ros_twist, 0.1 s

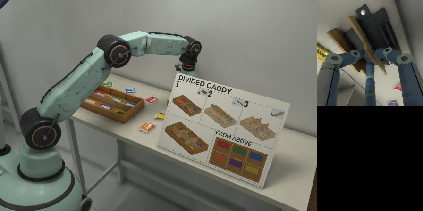R 573 -225 908, 0 0 -100, 58 -81 0, 24, tips 0 -20 147, 17 10 146, -17 10 147. Base. Camera -459 -827 1647, 67 50 -55, 60 -80 1

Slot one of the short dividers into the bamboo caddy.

twist: {linear: {x: 0.000, y: 0.000, z: -0.005}, angular: {x: 0.00, y: 0.00, z: 0.00}}
gripper: {position: 0.023}
thumb: {thumb_x: 0.000, thumb_y: 0.000, thumb_z: 0.000}
index: {index_x: 0.000, index_y: 0.000, index_z: 0.000}
middle: {middle_x: 0.000, middle_y: 0.000, middle_z: 0.000}
cmd_vel: {linear: {x: 0.000, y: 0.000}, angular: {z: 0.00}}
